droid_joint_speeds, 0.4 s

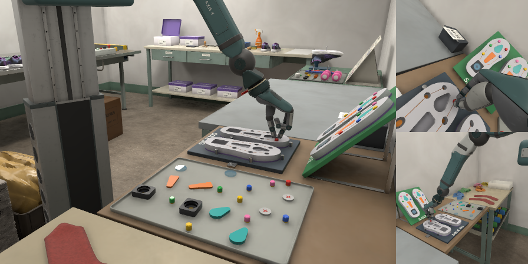R joints -36 93 56 -5 0, 592 403 54, 0 0 -100, 81 59 0, 0, tips 15 39 125, 16 56 126, 6 44 74. Torso joints 937. Camera 1171 -352 388, -74 58 -34, 62 79 0

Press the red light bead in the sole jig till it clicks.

[0.01, 0.03, -0.07, 0.08, 0.00, 1.00, 0.001, 0.018, -0.007, 0.004, -0.016, -0.006, 0.000, 0.000, -0.008, 0.000]
